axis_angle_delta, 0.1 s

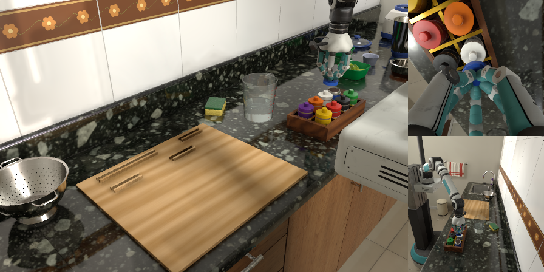R 525 -485 992, 0 1 -100, 28 -96 -1, 9, tips 0 -12 147, 12 -4 146, 8 10 147, -8 10 147, -12 -4 146. Base. Camera -30 664 1463, 63 -60 -50, -70 -71 -3

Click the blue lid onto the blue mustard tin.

position: 0.3 -3.4 -0.2; rotation: -0.97 -0.24 0.01 0.4; gripper: 0.0; thumb: 0.0 1.7 -1.0; index: -2.0 0.7 -1.4; middle: -1.5 -1.8 -1.5; ring: 1.4 -2.0 -1.5; little: 2.0 0.5 -1.4
